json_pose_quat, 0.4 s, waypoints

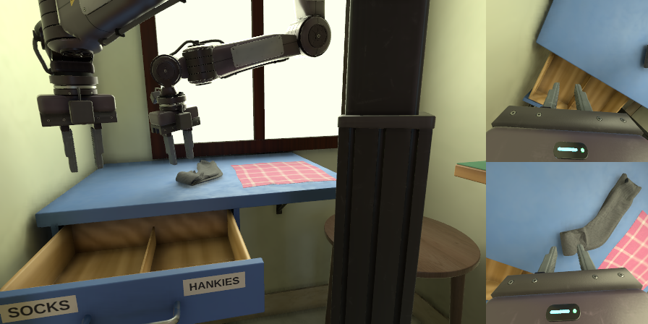R 339 -56 812, 3 -16 -99, -29 -95 14, 40. L 361 179 842, 8 -4 -100, -45 -89 0, 30. Base. Camera -121 486 941, 46 -87 -21, -89 -46 -3
{"right": {"position": [0.339, -0.056, 0.812], "rotation": [0.075, 0.986, -0.145, 0.024], "gripper": 0.040}, "left": {"position": [0.361, 0.179, 0.842], "rotation": [0.013, 0.972, -0.230, 0.043], "gripper": 0.030}, "base": [0.000, 0.000, 0.000]}

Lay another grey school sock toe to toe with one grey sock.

{"right": {"position": [0.340, -0.056, 0.812], "rotation": [0.074, 0.986, -0.145, 0.024], "gripper": 0.043}, "left": {"position": [0.362, 0.179, 0.842]}}
